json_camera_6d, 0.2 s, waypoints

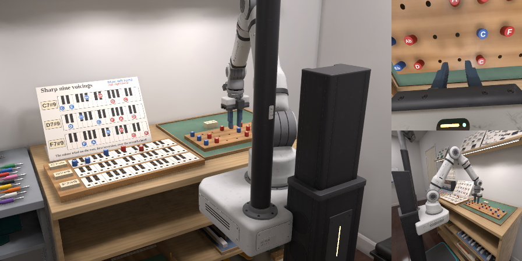R 164 -25 1596, 1 95 32, 88 -16 44, 31. Base. Camera 586, -2 -94 -33
{"arm": {"position": [0.164, -0.025, 1.596], "rotation": [-0.473, -0.273, 0.838, 0.881, -0.161, 0.445], "gripper": 0.031}, "base": [0.000, 0.000, 0.000]}

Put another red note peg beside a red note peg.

{"arm": {"position": [0.202, -0.025, 1.610], "rotation": [-0.470, -0.272, 0.840, 0.883, -0.168, 0.439], "gripper": 0.031}, "base": [0.000, 0.000, -0.001]}
